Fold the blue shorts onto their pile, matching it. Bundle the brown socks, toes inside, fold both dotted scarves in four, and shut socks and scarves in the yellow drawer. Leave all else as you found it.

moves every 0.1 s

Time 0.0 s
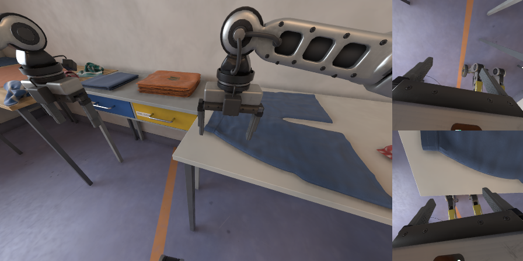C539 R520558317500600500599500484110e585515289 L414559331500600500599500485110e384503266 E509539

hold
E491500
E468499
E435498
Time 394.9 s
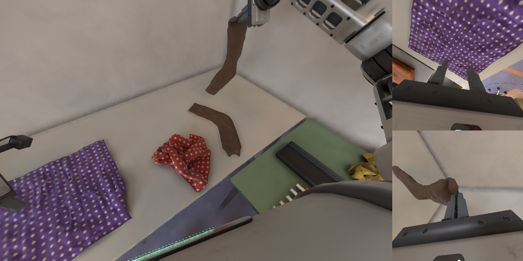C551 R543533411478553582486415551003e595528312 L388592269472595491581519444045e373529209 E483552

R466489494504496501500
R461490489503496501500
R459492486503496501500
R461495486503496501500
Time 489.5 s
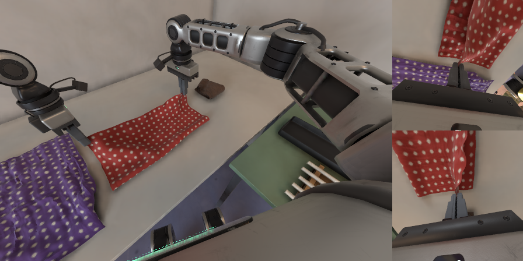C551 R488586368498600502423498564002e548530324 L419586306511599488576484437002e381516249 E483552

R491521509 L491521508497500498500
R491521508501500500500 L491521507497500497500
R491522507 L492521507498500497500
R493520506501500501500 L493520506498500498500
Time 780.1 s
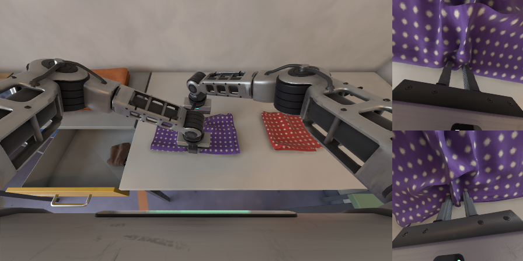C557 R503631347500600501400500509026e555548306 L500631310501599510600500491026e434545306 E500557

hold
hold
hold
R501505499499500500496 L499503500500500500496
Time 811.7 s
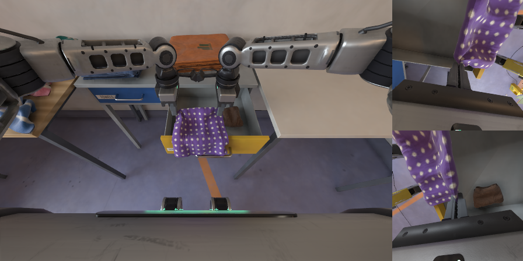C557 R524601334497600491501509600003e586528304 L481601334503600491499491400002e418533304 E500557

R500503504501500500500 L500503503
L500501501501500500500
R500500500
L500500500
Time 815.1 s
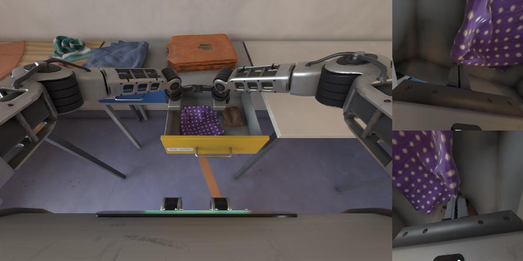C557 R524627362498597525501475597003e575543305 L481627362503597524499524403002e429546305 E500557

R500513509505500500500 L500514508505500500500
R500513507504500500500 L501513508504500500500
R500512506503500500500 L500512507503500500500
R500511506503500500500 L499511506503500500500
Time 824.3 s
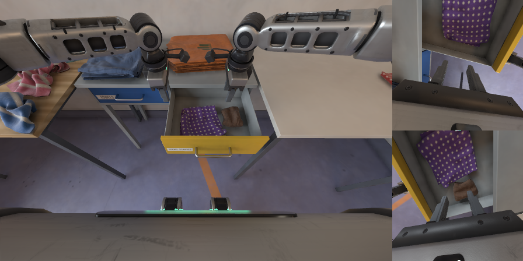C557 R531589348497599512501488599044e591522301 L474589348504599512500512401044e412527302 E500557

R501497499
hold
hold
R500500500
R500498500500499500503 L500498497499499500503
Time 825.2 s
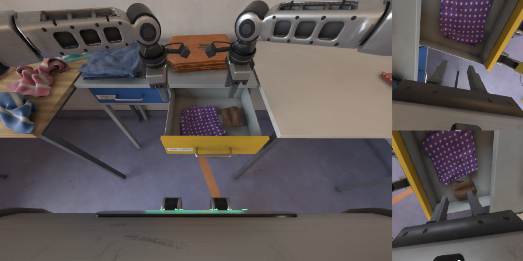C557 R531585348497599510494490599044e591520301 L474585344503599510506510401047e411525301 E500557

R499476502497486498500 L508476475497486498500
R499476502497485498500 L510477474496486499500e500486499
R500478502497486498500e494489501 L511478475496486498500
R501481501496486498504e494490501 L512480477496486498503
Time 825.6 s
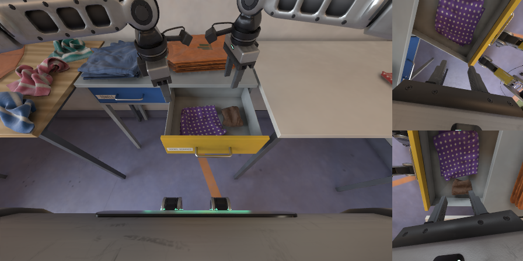C557 R531573349498600505471495595050e588515302 L479574332504600506529505405050e410519300 E500557

R500484501496485498500e492491502 L513483479496485498500
R500487501497485499500 L514487481497485499500
R501490501499486499500 L515490483498485499500
R501491500500486500500 L516491485500485499500
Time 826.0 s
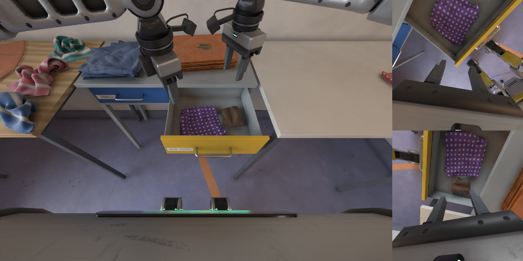C557 R531568349500600500450500587054e586512302 L485568323505600503550500413053e412516301 E500557

R500492500500485500500 L517492486500485499500
R501493500500485500500 L519493486500485500500
R502493501500485500500 L521493486500485500500
R503493501500485500500 L523493487501485499500
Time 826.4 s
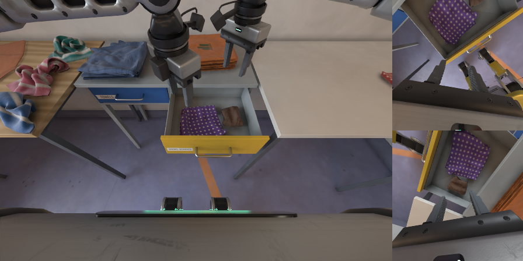C557 R532564349500600500432500573054e586512302 L493564317505600505568500427053e419513303 E500557

R503493500500485500500 L524494487501485499500
R503494500500485500500 L525494488500485499500
R504495501500485500500 L527494489500485499500e527490505
R504496501500485500500 L528495490500485500500e529488504
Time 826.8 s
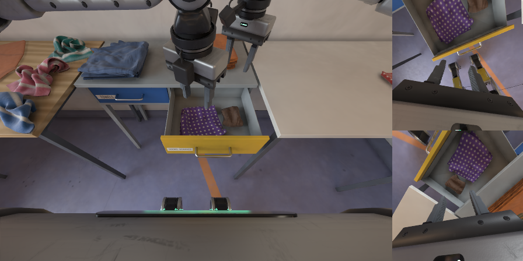C557 R533562349500600500419500558054e587511302 L502562312505600507581500442053e429509306 E500557

R504496500500485500500 L529496490500485500500
R504497500500485500500 L531497492501485499500
R505498500500486500500 L532497493501485499500
R505498500500487500500 L531498494500486499500
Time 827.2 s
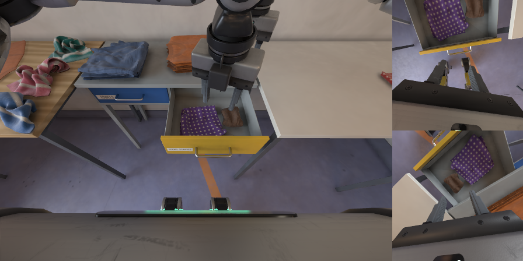C557 R535560349500600500407500536054e588512301 L517560308503600509593500464053e443506307 E500557

R504499500500488500500e502497498 L527499496500488499500
R503499500500490499500 L521499498500491500500
R502499500500493500500 L515499499500494500500
R501499500500496500500 L510500499501496499500
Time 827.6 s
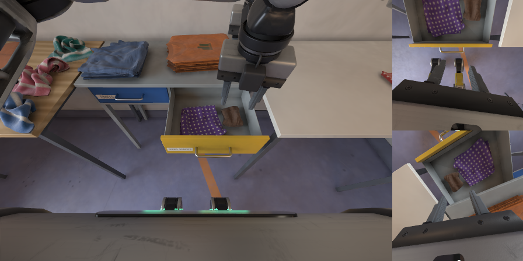C557 R536559349500600500402500522054e589511300 L526559307502600509598500478053e453505306 E500557

hold
L501500500500500500500
hold
L500500500
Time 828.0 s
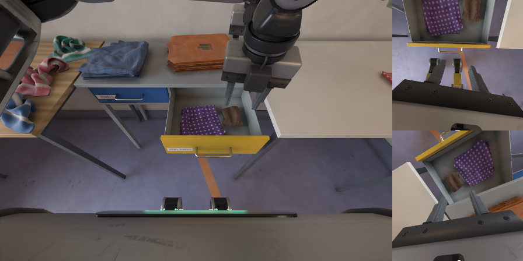C557 R536559349500600500402500520054e589511300 L528560307502600510598500480053e454504306 E500557

B500500498
B500500494
B500500487
B500500480
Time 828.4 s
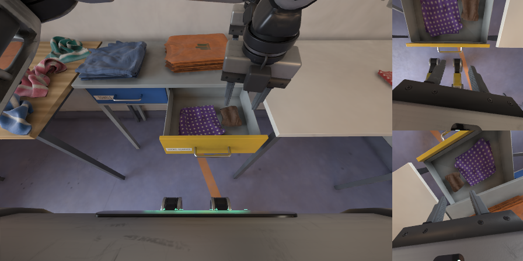C557 R536559349500600500402500520054e589511300 L528560307502600510598500480053e454505306 E500557

R501501500 B500500473
B500500466
R501500500 B500500460
L501500500 B500500454
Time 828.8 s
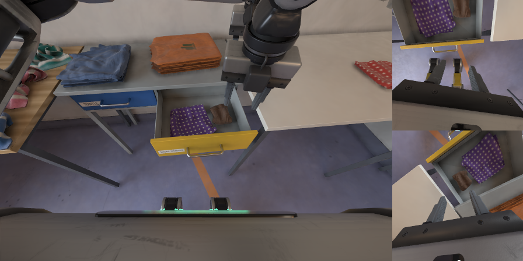C557 R537560349500600500402500520054e589511300 L528560307502600510598500480053e454505306 E500557

B500500449
B500500443
B500500438
R501500499 B500500433
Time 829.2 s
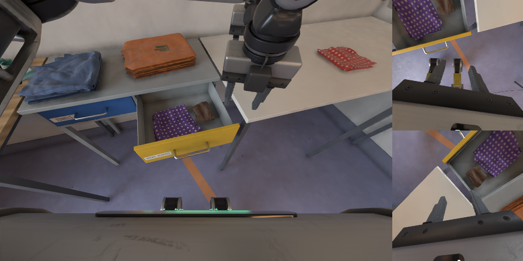C557 R537559349500600500402500520054e591511298 L528560307502600509598500480053e457505307 E500557

B500500429
B500500426
B500500423
L500500499 B500500420
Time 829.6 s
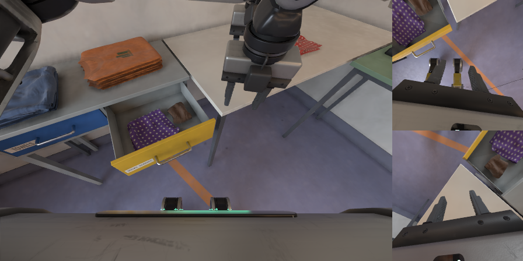C557 R537559349500600500402500520054e592511297 L528560307502600509598500480053e457505307 E500557

B500500418
B500500416
R500500500 B500500415
B500500415
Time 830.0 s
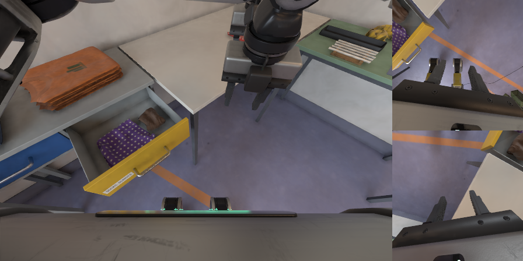C557 R537559349500600500402500520054e590511300 L528560307502600509598500480053e455504306 E500557

B500500416
B500500417
B500500418
B500500419
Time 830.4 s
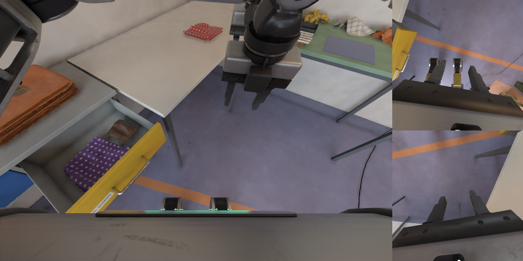C557 R537559349500600500402500520054e589511300 L528560307502600509598500480053e455504306 E500557

B500500422
B500500425
B500500429
B500500433
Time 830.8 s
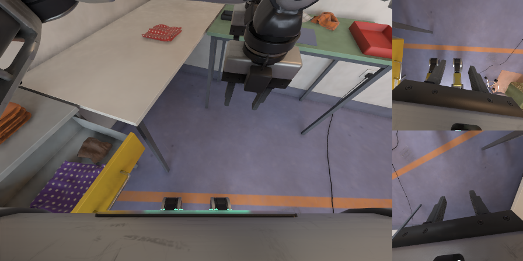C557 R537559349500600500402500520054e589511300 L528560307502600510598500480053e455505306 E500557

B500500438
B500500442
B500500448
R499500500 B500500454
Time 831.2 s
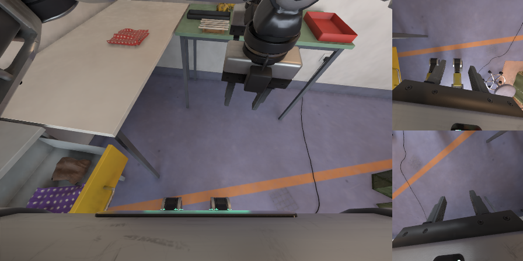C557 R537559349500600500402500520054e589511300 L528560307502600510598500480053e455505306 E500557

B500500460
B500500465
B500500472
B500500479
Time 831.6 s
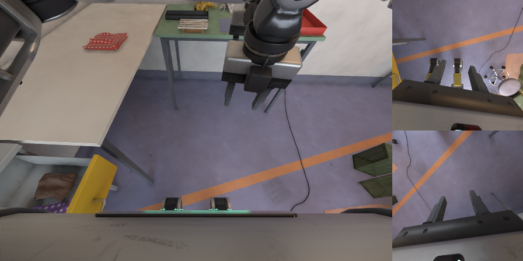C557 R537559349500600500402500520054e589511300 L528560307502600510598500480053e454505306 E500557

R499500501 L499500501 B500500486
B500500493
R499500500 B502500498
B506500500
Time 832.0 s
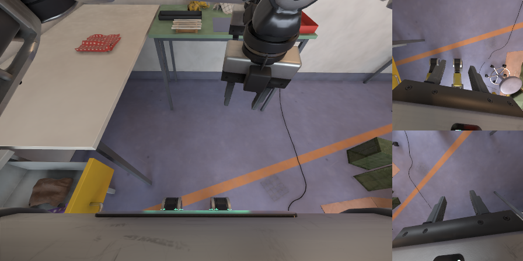C557 R536559349500600500402500520054e589511301 L528560307502600510598500480053e454505306 E500557

B513500501
B519500500
B526500500
B532500500
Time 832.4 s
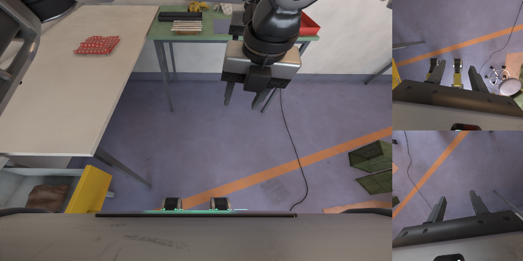C557 R536559349500600500402500520054e589511301 L528560307502600510598500480053e454505306 E500557

B538500500
B543500500
B547500500
B552500500
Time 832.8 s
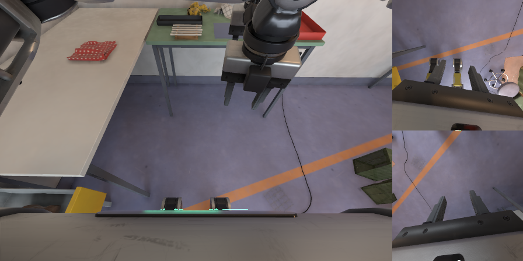C557 R536559349500600500402500520054e589511303 L528560307502600510598500480053e454505309 E500557

B557500500
B561500500
B564500500
B567500500
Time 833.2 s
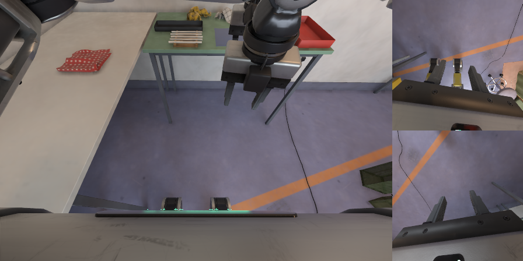C557 R536559349500600500402500520054e589511301 L528560307502600510598500480053e454505306 E500557

B569500500
B571500500
B573500500
B574500500
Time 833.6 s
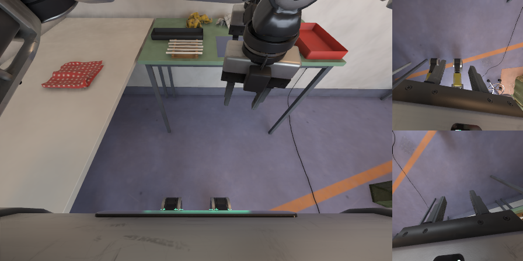C557 R536559349500600500402500520054e589511305 L528560307502600510598500480053e454505310 E500557

B573500500
B573500500
B572500500
B571500500
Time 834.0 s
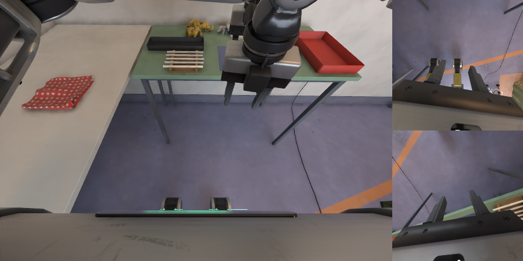C557 R536559349500600500402500520054e589511300 L528560307502600510598500480053e454505306 E500557

B568500500
B566500500
B563500500
B559500500
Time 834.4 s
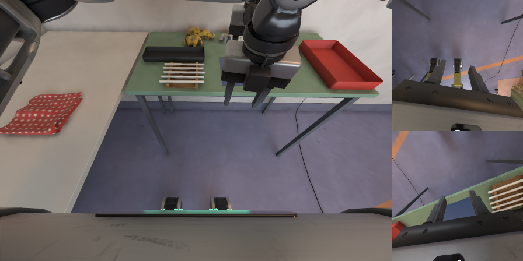C557 R536559349500600500402500520054e589511300 L528560307502600509598500480053e454505306 E500557

B555500500
B550500500
B545500500
B540500500
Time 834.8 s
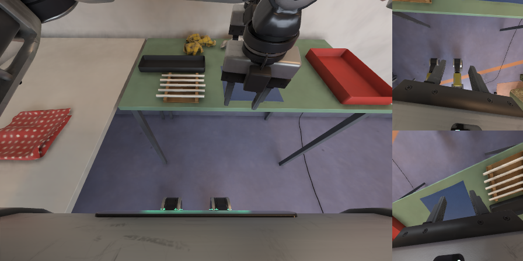C557 R536560349500600500402500520054e589511300 L528560307502600509598500480053e454505306 E500557

B535500500
B529500500
B523500500
B517500500
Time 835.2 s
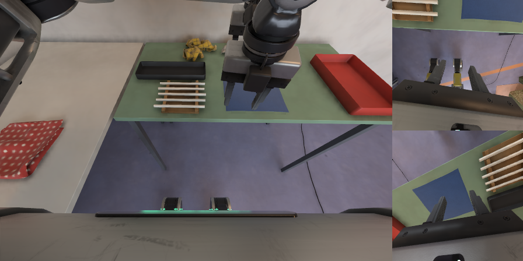C557 R536560349500600500402500520054e589511300 L528560307502600509598500480053e454505306 E500557

B511500500
hold
hold
hold
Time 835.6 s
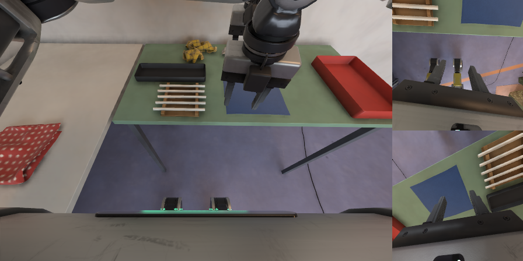C557 R536560349500600500402500520054e589511300 L528560307502600509598500480053e454505306 E500557

B501500501
B502500505
B503500512
B504500519
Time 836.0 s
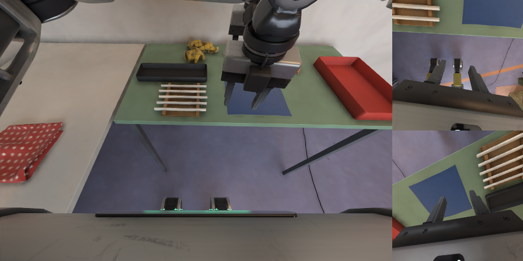C557 R536559349500600500402500520054e589511300 L528560307502600510598500480053e454505306 E500557

B506500525
B507500530
R499500501 B508500536
R499500500 L499500500 B510501541
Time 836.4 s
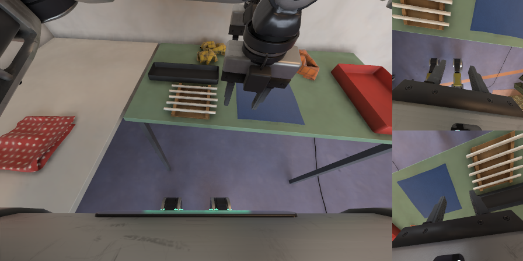C557 R536559349500600500402500520054e589511301 L528560307502600510598500480053e454505306 E500557

B511501547
B512501552
R499500500 B512500557
B514500562
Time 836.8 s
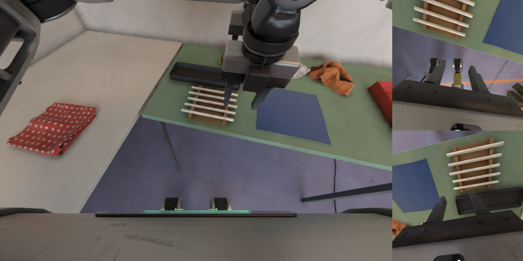C557 R536559349500600500402500520054e589511301 L527560307502600510598500480053e454505306 E500557

B515501566
B516501570
B516501573
B517501576
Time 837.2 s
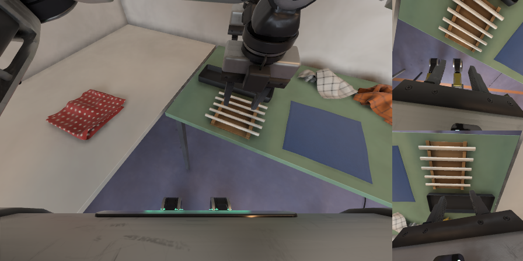C557 R536559349500600500402500520054e589511301 L527560307502600509598500480053e454505306 E500557

B517502578
L499500501 B518502581
R499500500 B519501583
B519501584
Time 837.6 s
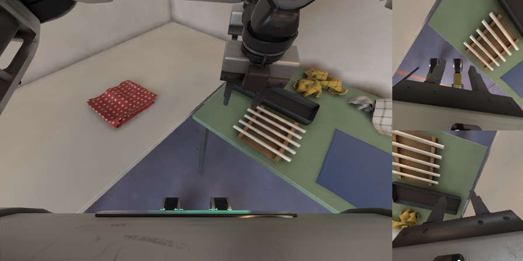C557 R536559349500600500402501520054e589511301 L527560307502600510598500480053e454505306 E500557

B519502585
B519502586
B519501586
B519501585
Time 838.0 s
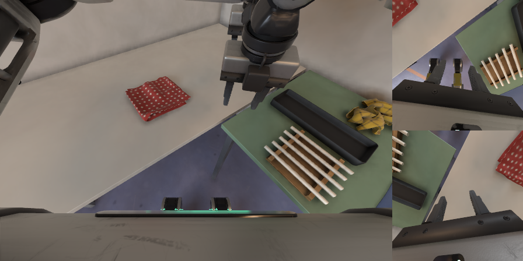C557 R536560349500600500402501520054e588511301 L527560307502600509598500480053e454505306 E500557

B519502583
B518502582
B518501581
B517501579
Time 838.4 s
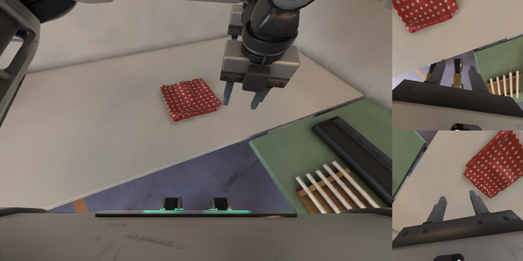C557 R536560349501600500402501520054e588511301 L527560307502600509598500480053e454505306 E500557

B517501575
B516501572
B515501569
B514501565
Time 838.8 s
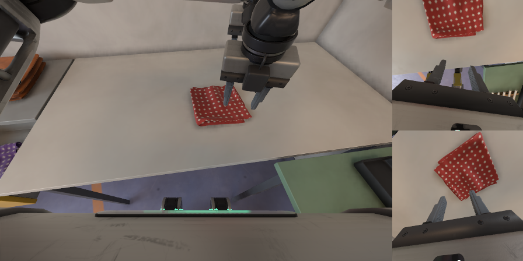C557 R536560349500600500402501520054e588511301 L527560307502600509598500480053e454505306 E500557

L500500499 B514501561
R501500500 B513501556
B512500551
B510500546
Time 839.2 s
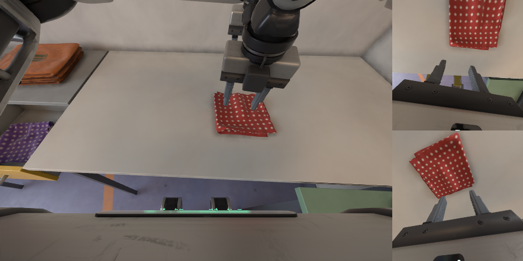C557 R536560349501600500402501520054e589511301 L527560307502600509598500480053e454505306 E500557

B509500541
B508501535
L501500500 B507500529
B505500523
